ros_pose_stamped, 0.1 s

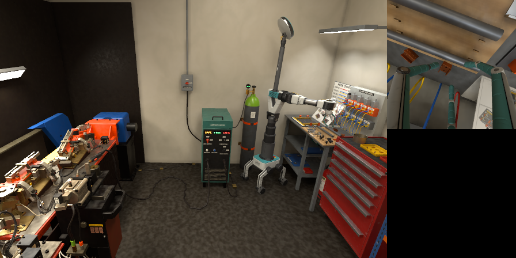R 517 -450 921, 31 -25 -92, 62 78 0, 76, tips 0 -43 200, 39 22 200, -39 22 200. Base. Camera -2081 -1893 1830, 43 83 -36, 89 -46 0
pose: {position: {x: 0.5168, y: -0.4496, z: 0.9212}, orientation: {x: 0.323, y: 0.925, z: -0.068, w: 0.190}}
gripper: {position: 0.0759}
thumb: {thumb_x: 0.0000, thumb_y: -0.0435, thumb_z: 0.1998}
index: {index_x: 0.0389, index_y: 0.0224, index_z: 0.1998}
middle: {middle_x: -0.0386, middle_y: 0.0224, middle_z: 0.1998}
base: {forward: 0.0000, left: 0.0000, turn_left: 0.000}

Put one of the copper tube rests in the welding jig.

pose: {position: {x: 0.5327, y: -0.4580, z: 0.9216}, orientation: {x: 0.322, y: 0.924, z: -0.068, w: 0.194}}
gripper: {position: 0.0546}
thumb: {thumb_x: 0.0000, thumb_y: -0.0316, thumb_z: 0.1998}
index: {index_x: 0.0284, index_y: 0.0164, index_z: 0.1998}
middle: {middle_x: -0.0281, middle_y: 0.0164, middle_z: 0.1998}
